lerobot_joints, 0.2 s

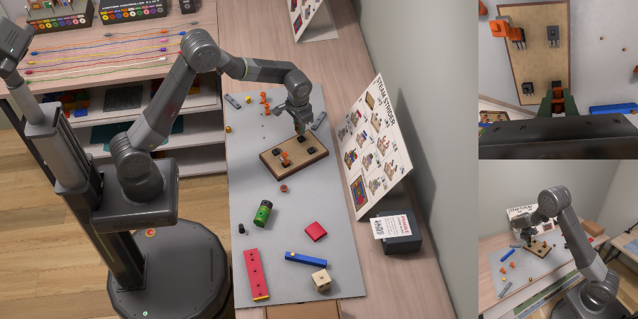R joints -21 52 68 0 60 -7, 639 154 90, -1 0 -100, -47 88 1, 17. Torso joints 477. Base. Camera 524 -1143 1548, -6 63 -77, 99 -5 -12
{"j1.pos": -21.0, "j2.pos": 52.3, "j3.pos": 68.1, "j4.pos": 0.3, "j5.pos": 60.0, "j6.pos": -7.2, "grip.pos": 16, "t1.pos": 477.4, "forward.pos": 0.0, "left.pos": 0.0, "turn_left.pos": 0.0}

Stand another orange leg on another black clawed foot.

{"j1.pos": -20.7, "j2.pos": 53.2, "j3.pos": 67.6, "j4.pos": 0.2, "j5.pos": 59.4, "j6.pos": -6.1, "grip.pos": 0, "t1.pos": 477.5, "forward.pos": 0.0, "left.pos": -0.1, "turn_left.pos": 0.0}
